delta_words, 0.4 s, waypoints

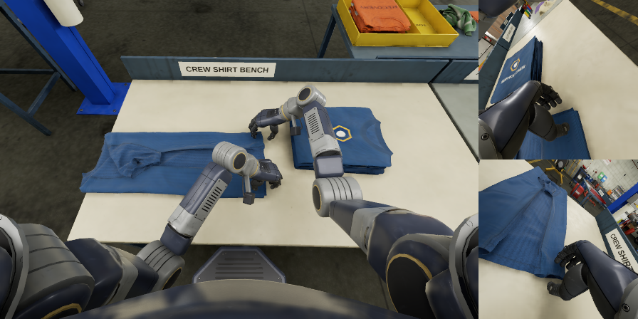R 89 648 473, -7 100 0, -98 -7 21, 41, tips 15 19 124, 21 75 126, 4 75 126, -13 76 121, -28 78 109. L 84 647 264, -3 100 0, -98 -3 -20, 42, tips 15 -18 124, 21 -75 125, 4 -76 125, -12 -76 122, -27 -78 109. Base. Head 0 60. Camera 685, 0 87 50, 100 0 0

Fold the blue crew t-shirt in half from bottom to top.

R left 1 down 21 tipaway 0 open 1t500500500i500500500m500500500r500500500l500500500 L right 2 down 20 open 1t500500500i500500500m500500500r500500500l500500500 B500500500
